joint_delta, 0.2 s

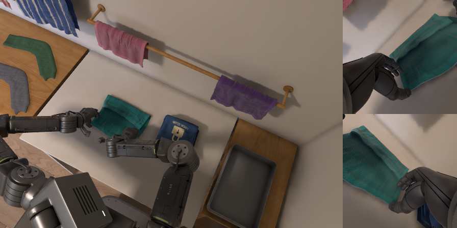R joints 86 -2 -117 101 43 -80 118, 435 98 854, 4 0 -100, 100 -1 4, 39, tips 12 14 105, 18 65 106, 3 66 106, -11 66 102, -23 67 92. L joints 42 77 -73 128 26 -54 70, 434 287 855, 3 -1 -100, -100 0 -3, 39, tips 12 -13 104, 17 -65 105, 4 -65 105, -11 -66 102, -23 -67 92. Torso joints 729. Base. Camera 118 -180 1999, 41 12 -90, 44 -90 8

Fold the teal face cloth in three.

R485499499495482496496499t500500500i500500500m500500500r500500500l500501500 L491496496495478505511501t500500500i500499500m500500500r500500500l500501500 B500500500
